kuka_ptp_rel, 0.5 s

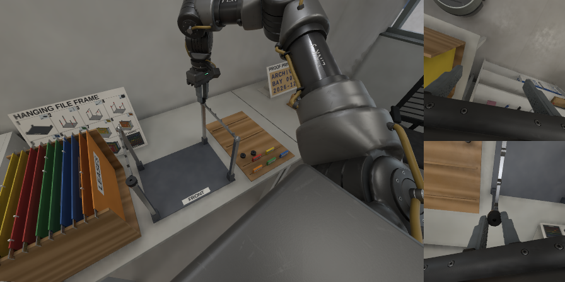R joints 121 33 -128 77 -77 29 116, 596 -380 275, 0 0 -100, -21 98 0, 24. L joints -25 127 28 120 -70 27 142, 408 442 302, 0 0 -100, 0 100 0, 110. Torso joints 704. Base. Head -38 47. Camera 113 -49 642, 54 -42 -73, -62 -79 0

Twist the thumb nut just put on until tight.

R: PTP_REL {A1 0.04, A2 0.12, A3 0.05, A4 0.16, A5 -0.03, A6 -0.07, A7 0.03}
R: GRIP(39.0)
